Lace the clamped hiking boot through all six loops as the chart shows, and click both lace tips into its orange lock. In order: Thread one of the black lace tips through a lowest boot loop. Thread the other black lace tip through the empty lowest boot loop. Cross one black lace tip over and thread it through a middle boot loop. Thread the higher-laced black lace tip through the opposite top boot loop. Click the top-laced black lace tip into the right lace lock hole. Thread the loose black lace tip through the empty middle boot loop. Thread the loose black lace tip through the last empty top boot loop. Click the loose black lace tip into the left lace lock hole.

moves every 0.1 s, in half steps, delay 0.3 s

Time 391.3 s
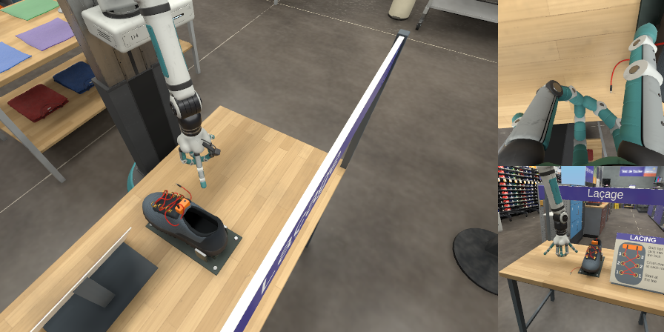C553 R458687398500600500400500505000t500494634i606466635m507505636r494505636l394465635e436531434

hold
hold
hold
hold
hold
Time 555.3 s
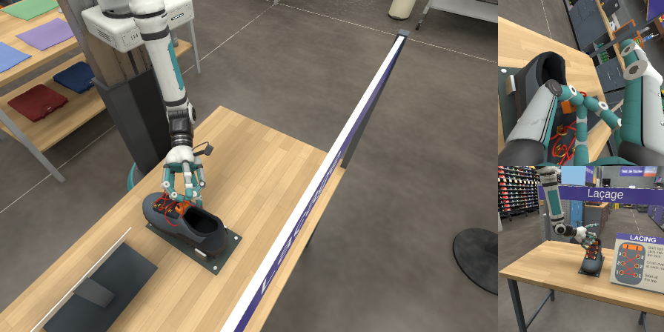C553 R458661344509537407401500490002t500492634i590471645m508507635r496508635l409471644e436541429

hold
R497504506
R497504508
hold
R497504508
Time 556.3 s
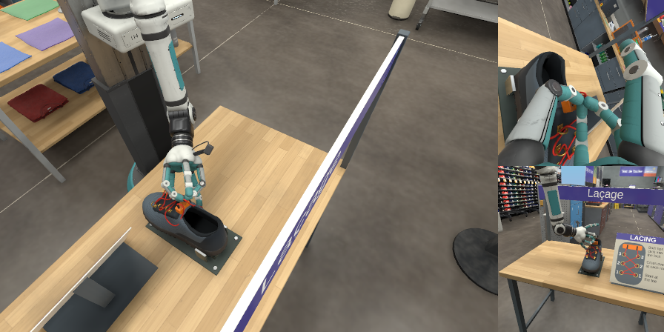C553 R458660344509536407400500490002t500493634i590471645m508507635r496508636l409471644e437541429

hold
R497504508t500509492m490491491r505490490
Rt500510492
R496506510502500500500
R496506510504500501500
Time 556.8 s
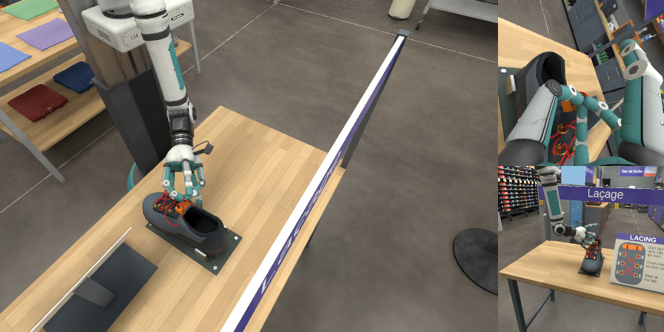C553 R458660344509535407400500490002t500492634i590471645m508507635r496509636l410471644e437541429

R496506512
R496506512504500501500
R496506512506500501500
hold
hold
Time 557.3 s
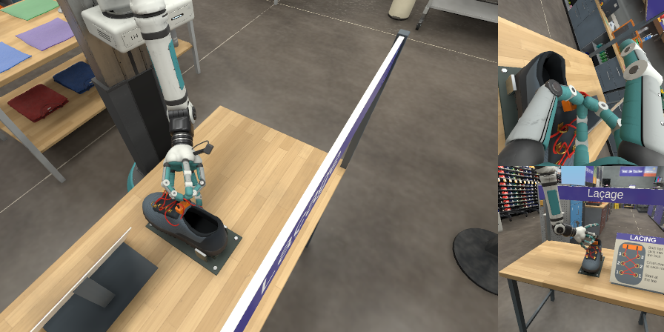C553 R458660344509536407400500490003t500493634i590471645m508507635r496509636l410471645e437540429

hold
hold
hold
hold
R495502505
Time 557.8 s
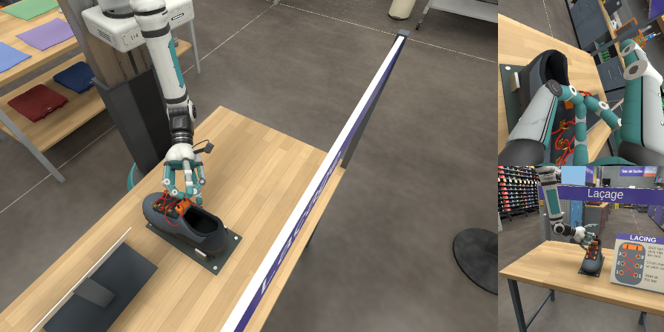C553 R458661346509538408400500490000t500493634i590471645m509507636r496504632l411471645e437540429

R495504505
hold
hold
R495506503
hold
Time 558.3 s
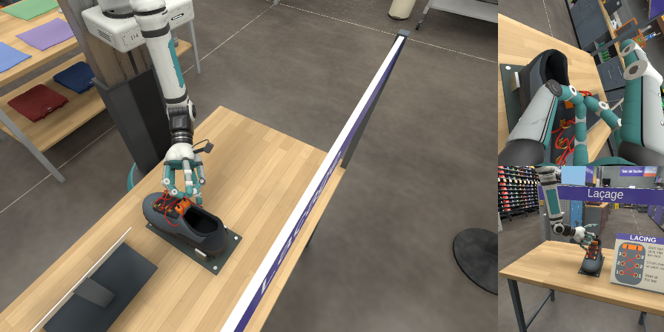C553 R458661346509538408400500490000t500493634i590471645m509507636r496504632l411471645e437539429

R495508505
hold
R495506503
hold
hold
hold
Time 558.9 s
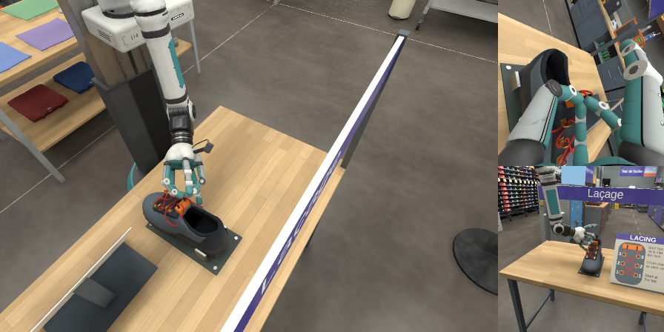C553 R458661346509538408400500490000t500493634i590471645m508507636r496504632l411471645e437540429

R496506501
R496508501
hold
R495510503
hold
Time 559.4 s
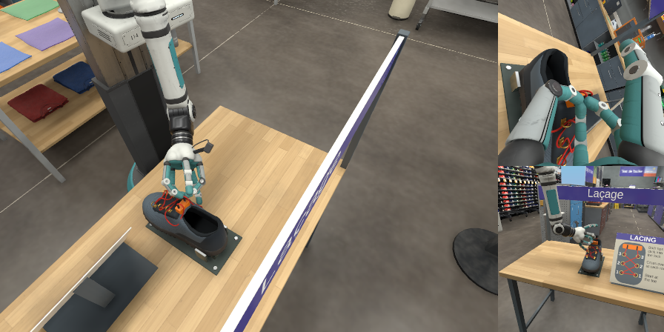C553 R458661346509538408400500490000t500493634i590471645m509507636r496504632l411471645e437540429

R495510503
R496506499r505494495
Rt500507494m491492492r505495496
R498504500t500508493m491492491r505494495
hold
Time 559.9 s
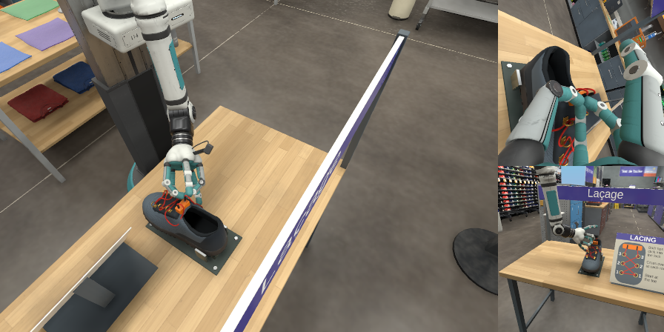C553 R457663347509538408400500490000t500494632i590471645m507506635r496504631l411471645e437541429

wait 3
R498500502
R497498504t500506495i496501502m492493493r504495497l503501502
R499494506t500501498i493502503m495496496r502499499l506502503
R499492508t500500499i501500500m495497497r501501500l498500499
R497492506i508497496l492497496
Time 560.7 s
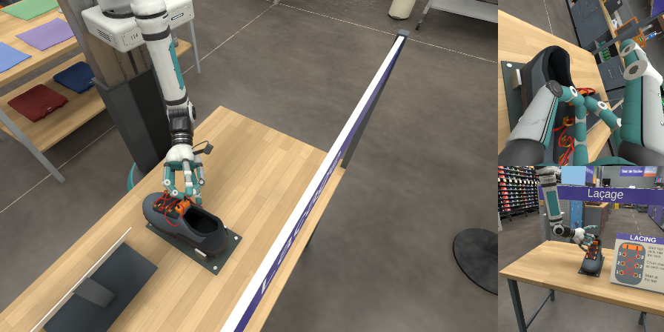C553 R457663347509539408400500490000t500494632i590471645m507506635r496504631l411471645e437541429

Ri512496494l488496494
Ri510497494m496497496l490496495
Ri507498496l493498496
Ri505499497
R497496506502500500500t500498499i506498496m498501497r500503500l495498496
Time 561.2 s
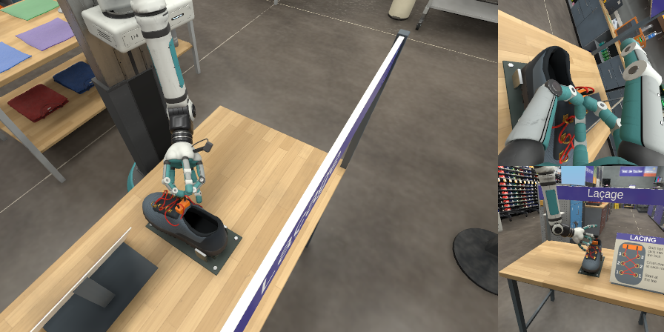C553 R457662348509539408400500490000t500493633i593470643m507505635r495505632l407470643e437540429

R496492512t500491500i510497493m503507499r496509500l490497493
R496486515504500501500t500487501i512496491m505510498r493512501l488496490
R495480519506500501500t500489501m506510500l490497492
R492476525510500502500t500494500i505498495m504506500
R492474525512502500500
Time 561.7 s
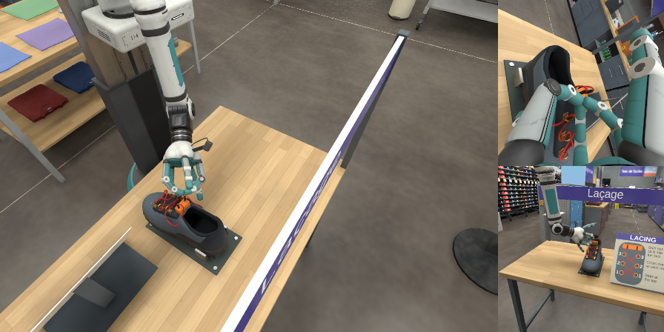C553 R457661349509539409400500490003t500490632i603467637m507507634r494507632l397466637e437538430

R493478519510502500500
R496484514506500501500i504499496m500501500
R497492506i504499496r500499500
Rm499500499
Ri504499496
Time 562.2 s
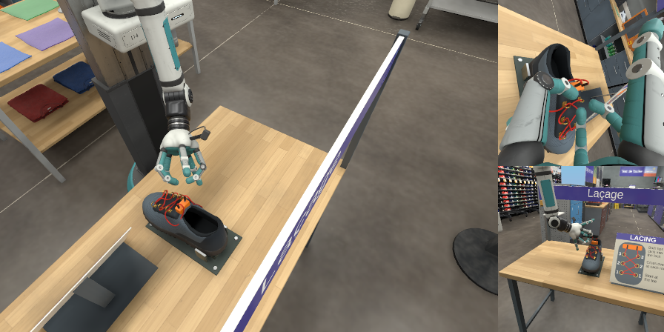C553 R455656354508546412400500491025t500480633i610464632m513516633r488517633l388464630e435529435

Rm499500500r501499500
R498498502
hold
Rt500502500i502499498m499499500r501498500
R498496500502504498500t500501499m499499499r501499499
R500494500502508498500t500503498i500500499m498497498r502497498l502501501
R500490500505514497500t500500501i502499498m500499500r501499500l500500499
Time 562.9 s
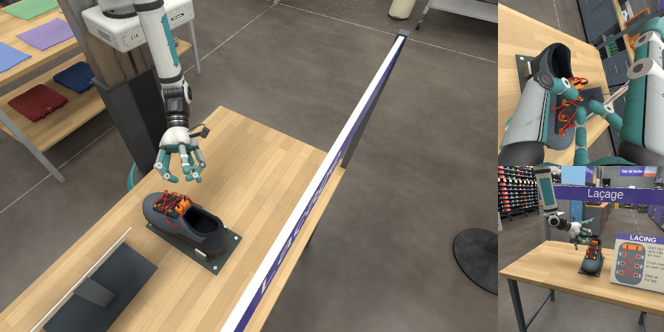C553 R455655355508548413400499491024t500480632i611464631m512516633r488516633l387463629e434528436

R500486500507520495500t500502499i501499499m499498499r501498499l501500500
R500482500509528493500t500503498i499500500m498498498r502497498l504501503
R500480500511532494500t500500501i503499497m500500501r500501500l499499499
R502480498511534494500l499500500
R503484496511534492500
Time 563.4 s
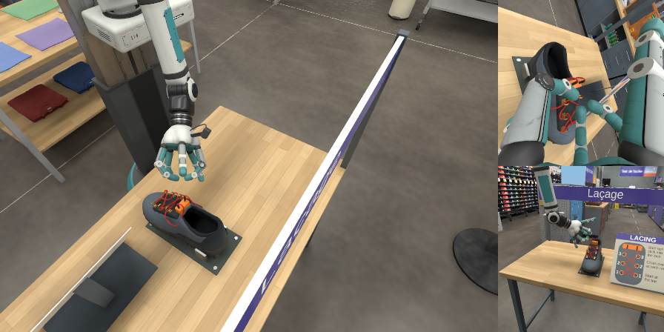C553 R455654355501551414400502501020t500481632i610464632m511514632r490514632l389464630e435526438

R503488496512534490500r499501501l498500499
R503490494510534489500
R503490494510536489500
R501492494510536489500
R501494492510534489500
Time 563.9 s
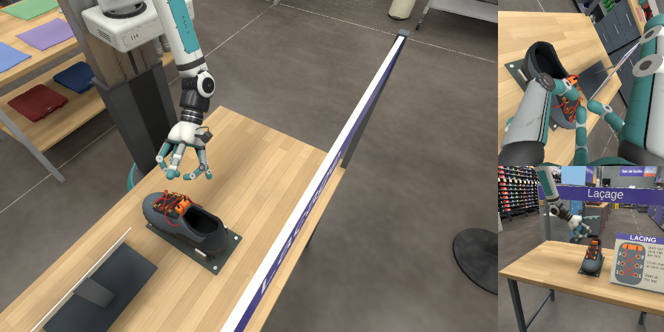C553 R456650354478561424406509534020t500482633i613463629m510514633r490514632l387464629e438523443

R501496492512532488500
R501496492514532486500
R499496492515530484500
R500498490515530482500
R500500490515530482500
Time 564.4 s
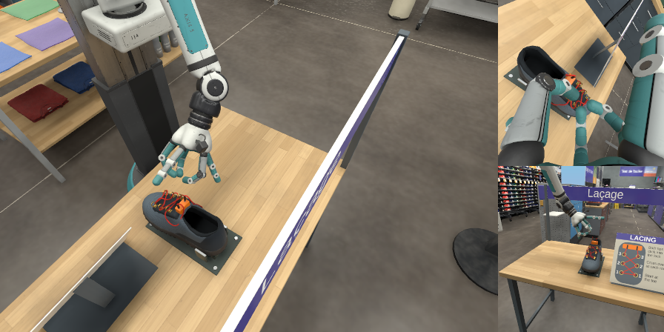C553 R456649353464570438421513560020t500482633i613463629m510514633r490514632l387464629e440525442

R500500490515528482500
R500500490515528482500
R499500492515528480500
R499504492516526478500
R497504491514524476500
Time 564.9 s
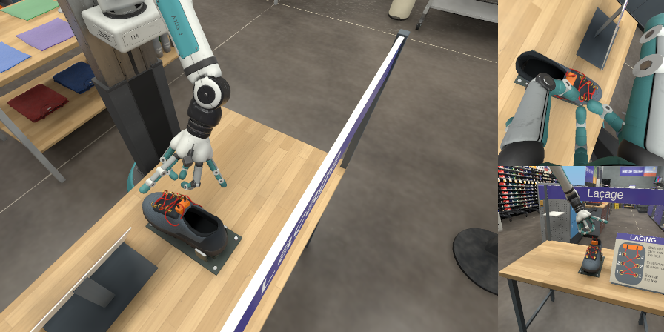C553 R457649350462584461445513583020t500482633i613463629m510514633r490514632l387464629e438528438

R497504491514524476500
R499504492514522474500
R499506492514522474500
R497506493514522474500
R497506493514520474500
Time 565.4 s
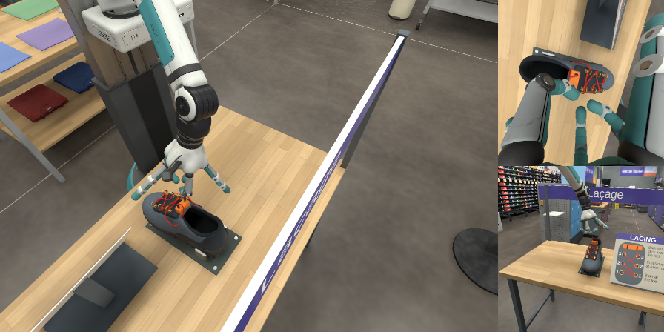C553 R458651348474595482469510595020t500482633i613463629m510514633r490514632l387464629e434531433

R497504493512518476500
R499504496509516481500
R498502498506510487500
R498502500505506491500
hold
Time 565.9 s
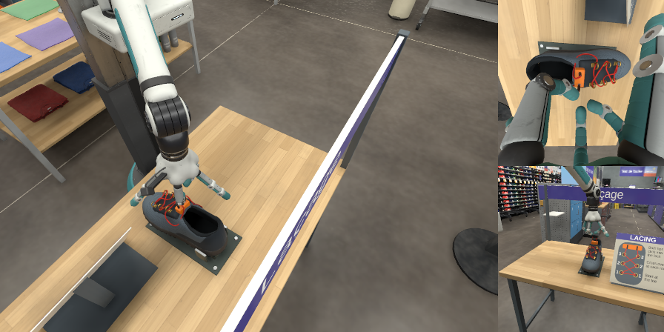C553 R458653347493600496487503599020t500482633i613463629m510514633r490514632l387464629e427535427

hold
hold
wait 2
R500502502
R500506500
R500510500
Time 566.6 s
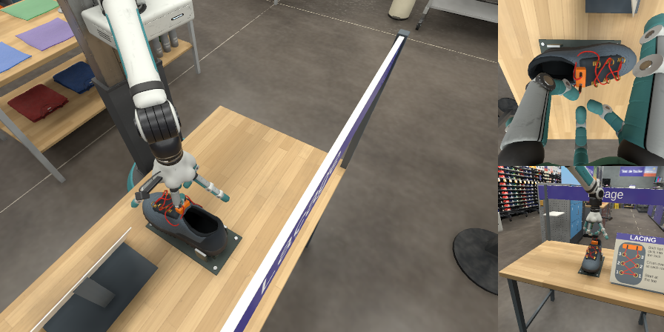C553 R458653346500600500493500600020t500482633i613463629m510514633r490514632l387464629e425536426

R500510502
R500512502
R497514504
R498514502
R498512502
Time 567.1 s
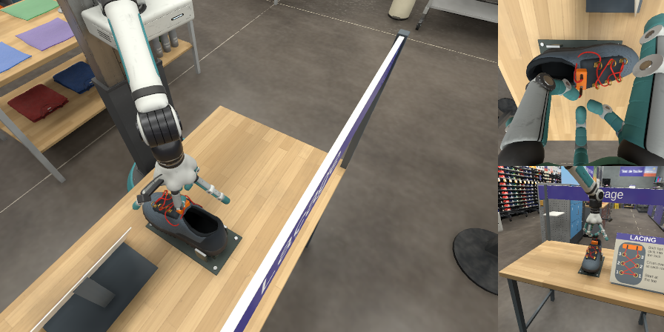C553 R458656346500600500493500600020t500482633i613463629m510514633r490514632l387464629e426537425

R500510502
R500508502
R500506502
R500504502
R498504502
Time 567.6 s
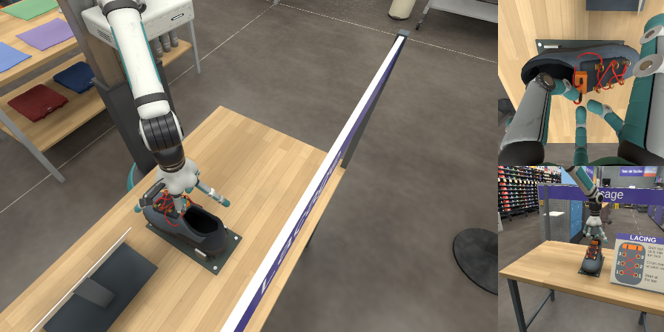C553 R458660346500600500493500600020t500482633i613463629m510514633r490514632l387464629e426540424

hold
hold
R500498502
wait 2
Rt500502500m499498500r501499501
Rt500505500m497496500r503496501
Rt500506500r503496500
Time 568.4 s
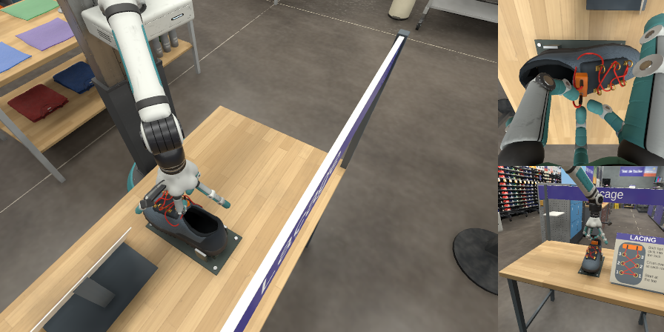C553 R458661346500600500493500600020t500482633i613463629m510514633r490514632l387464629e426541424

Rt500505500m497496500r503495500
Rt500506499m497496499r503495499
Rt500506500m497496500r503495500
Rt500505500m496496500r504495500
Rt500499500m496496500r501500499
Rt500502498i499500501m498498498r502498497l501500500
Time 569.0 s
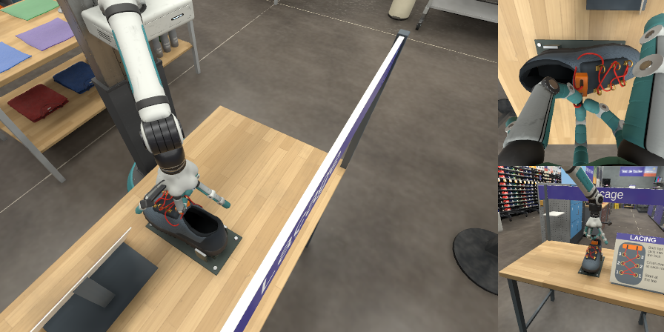C553 R458661346500600500493500600008t500489633i613463629m507509633r493509633l387464629e426541424

Rt500506496i496501504m497497496r504496496l503501502
Rt500506497i494502505l505501505
Ri494502505l506502505
Ri495502504l506502505
Ri494502505l506502505
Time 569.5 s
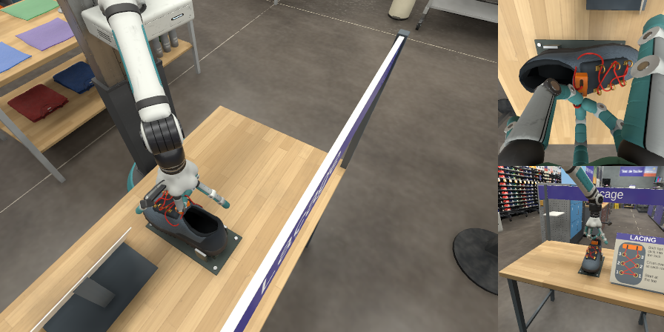C553 R458661346500600500493500600002t500492633i611464631m505507633r494508634l389464630e426541424

Ri494502505l506502505
Ri494502504l506502504
Ri498501501
Rt500505496m497497497
Rt500508494i498501501m496495495r505493494l503501502
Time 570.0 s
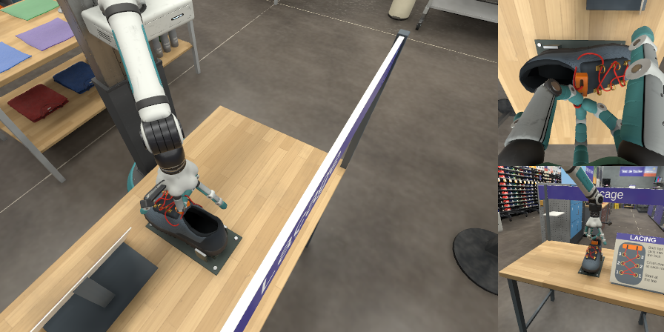C553 R458661346500600500493500600002t500492633i602467638m505507633r494508634l397467638e426541424

R498500502t500510492i495502503m495493493r506491492l505502503
R496500501i493502504l506502504
Ri493502504l506502503
R496500501t500511492i494502503m494492493r507491492l505501503
Rt500512491i495502502m493492492r507490491
Rt500513489m493491491r508489490l503501501
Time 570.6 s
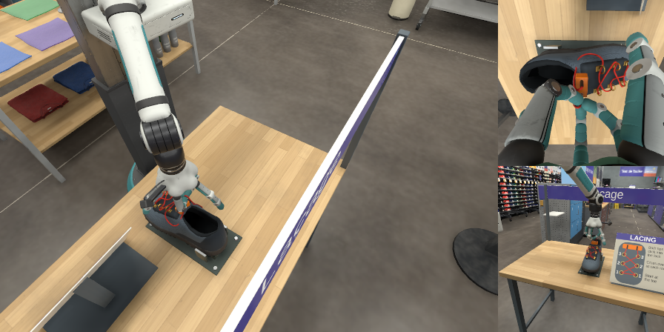C553 R458661346500600500493500600001t500492633i597469641m505507633r495508633l405469642e426541424

R498502502i498501501
R498504502
R497504504
R499506504
hold
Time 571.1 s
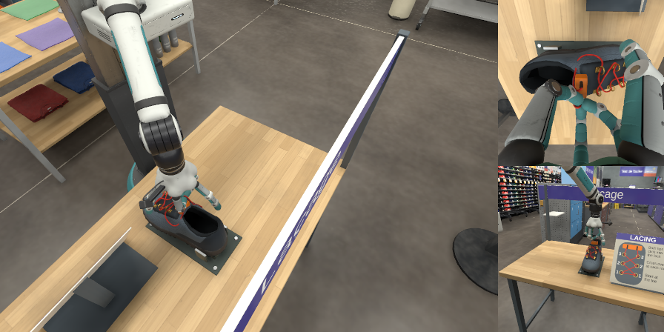C553 R458661345500600500493500600000t500493633i590471644m505506632r495507633l411471645e426541423

R497508504
hold
R497508504
R497508504
hold
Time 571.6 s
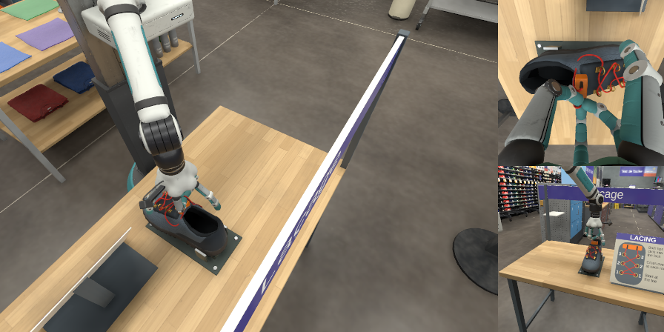C553 R458662345500600500493500600000t500493633i589471645m505506632r495507633l411471645e426541423

hold
R499508504
R499510504
hold
R497512504
hold
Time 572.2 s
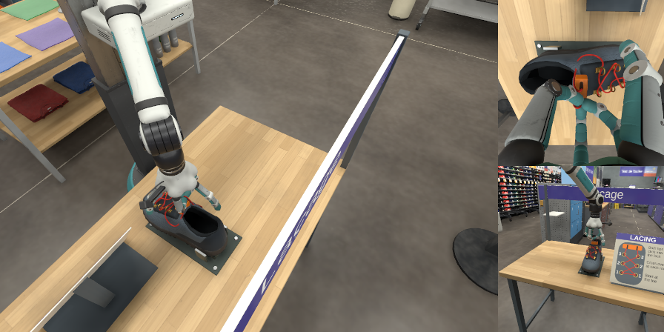C553 R458662345500600500493500600000t500493632i589471645m505506632r495507633l411471645e426541423

R497512504
hold
hold
R499502504
R499500504
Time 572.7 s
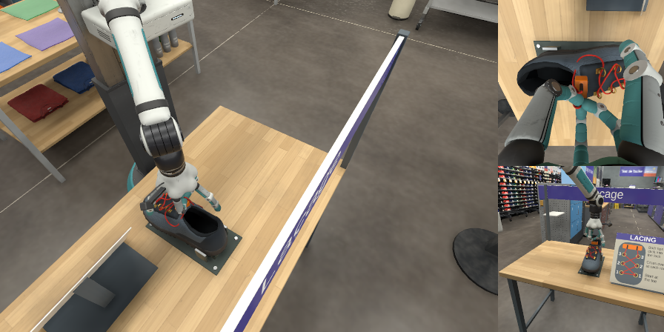C553 R458663345500600500493500600000t500493632i589471645m505506632r495507633l411471645e426542423

R499498504
R499496504
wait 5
Rt500511490i502499499m494492492r506491491l498499499
Rt500503495i510496494m498498496r502497495l489496494
Rt500494499i516494490m503505500r497503499l485495492
R500498502t500491500i518494488m505507501r495506500l482494488
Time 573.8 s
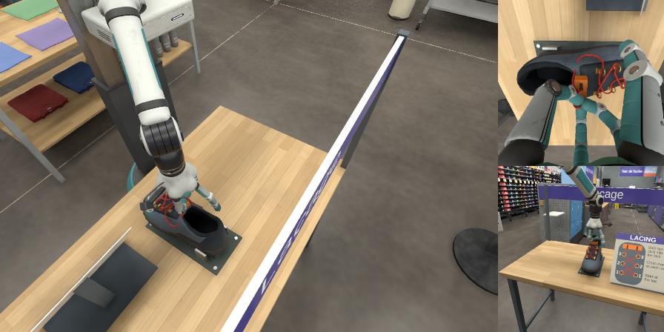C553 R458663345500600500493500600000t500492633i589471645m505506632r495507633l411471645e426542423

Rt500491501i516495489m505508501r495506501l486495489
Rt500495501m503505501l490497492
Rt500499500m501502500r499502500
R498496502
R498490502
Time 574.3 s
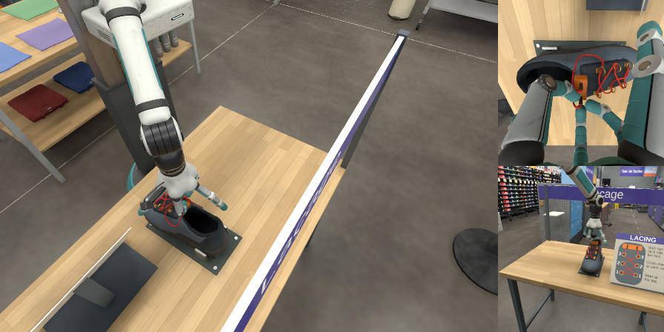C553 R458663345500600500493500600016t500483633i610464632m509513632r491513632l391464633e426542423

R500480502
R500462502
R499446504
R504430511
R509422520
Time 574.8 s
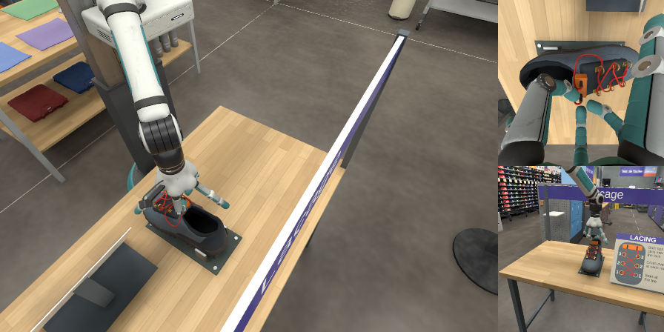C553 R458660345500600500493500600018t500483632i613463629m510514632r490514632l387463629e426541424

R516420527
R519424533
R519434533
R516448529
R509464520
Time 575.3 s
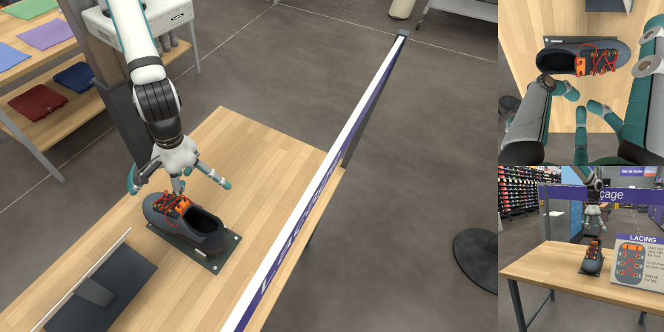C553 R460641350500600500493500600018t500483632i613463629m510514632r490514632l387463629e425529430

R504476511
R501488506
hold
hold
hold
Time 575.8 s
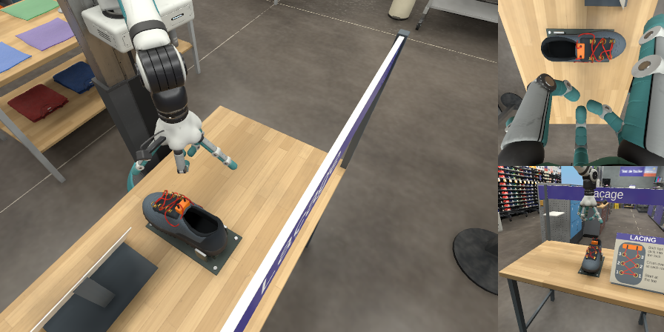C553 R464631355500600500493500600018t500483632i613463629m510514632r490514632l387463629e425521437

hold
hold
hold
hold
hold
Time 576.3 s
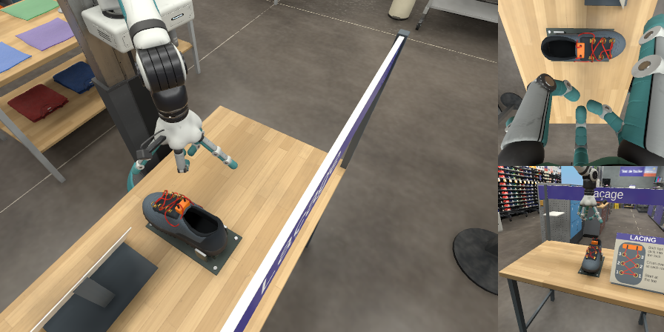C553 R464631355500600500493500600018t500483632i613463629m510514632r490514632l387463629e425521437

hold
hold
hold
hold
hold
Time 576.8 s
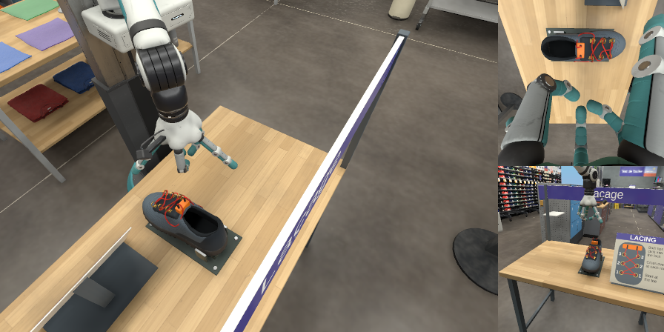C553 R464631355500600500493500600018t500483632i613463629m510514632r490514632l387463629e425521437

done
